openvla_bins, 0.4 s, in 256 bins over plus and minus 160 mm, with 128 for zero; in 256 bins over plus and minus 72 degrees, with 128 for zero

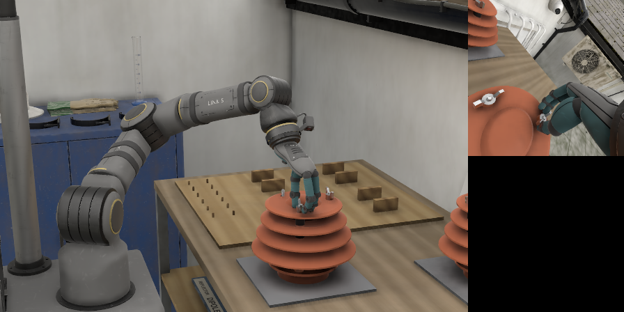R 128 89 1329, 4 96 28, 39 25 -89, 17, tips 4 23 104, 20 52 105, 6 52 105. Base. Camera 628, -1 -96 -28

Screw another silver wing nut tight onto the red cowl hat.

128 128 128 128 126 128 4 128 128 128 128 128 128 128 128 128 128 128 128
